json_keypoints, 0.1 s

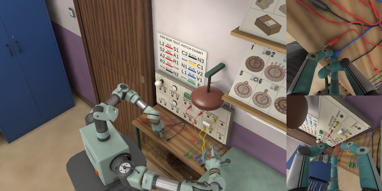R 579 -234 209, 55 84 0, 0 0 -100, 39, tips 0 -28 146, 24 14 146, -24 14 147. L 501 193 22, 26 5 -96, 95 17 26, 19, tips 0 -28 101, 12 -5 146, -11 -5 145. Base. Camera -249 -1027 1551, 36 69 -63, 86 -51 -7
{"right": {"points": [513.7, -334.8, 209.2, 579.4, -234.4, 238.9, 579.6, -234.5, 179.6], "thumb": [0.0, -27.6, 146.3], "index": [24.4, 13.6, 146.5], "middle": [-23.7, 13.6, 146.8]}, "left": {"points": [470.4, 187.4, 138.1, 520.2, 196.3, 27.5, 482.8, 189.5, 17.1], "thumb": [0.0, -28.1, 100.6], "index": [11.6, -5.0, 145.7], "middle": [-11.2, -4.8, 144.7]}, "base": [0.0, 0.0, 0.000]}

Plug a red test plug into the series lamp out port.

{"right": {"points": [513.5, -334.8, 209.2, 579.2, -234.5, 239.2, 579.4, -234.4, 179.6], "thumb": [0.0, -27.7, 146.3], "index": [24.1, 13.9, 146.2], "middle": [-23.7, 13.0, 146.2]}, "left": {"points": [458.6, 224.4, 156.0, 501.6, 225.7, 43.3, 478.4, 224.9, 37.0], "thumb": [0.0, -28.1, 100.7], "index": [3.9, -4.3, 142.4], "middle": [-4.2, -4.7, 141.7]}}
